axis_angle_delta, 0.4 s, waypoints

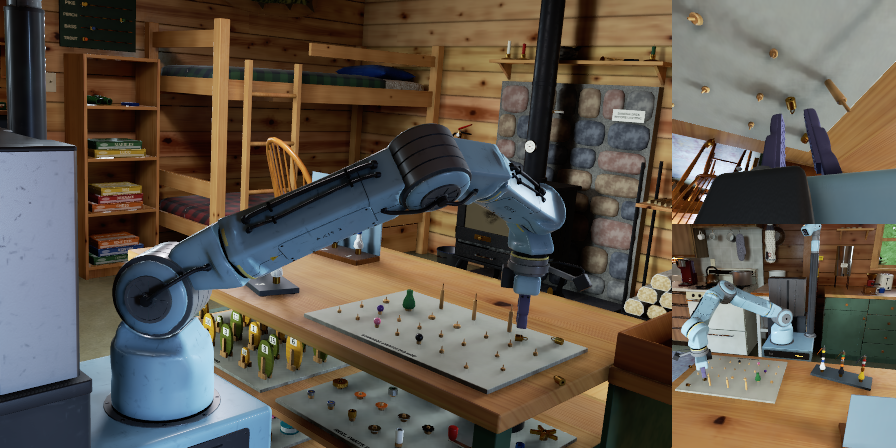R 626 -236 50, 0 0 -100, 82 57 0, 21. Base. Camera -427 -871 432, 67 72 -19, 74 -67 6

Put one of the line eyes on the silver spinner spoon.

position: 0.4 -0.1 -2.7; rotation: -0.03 -0.04 1.00 0.5
base: 0.0 0.0 0.0
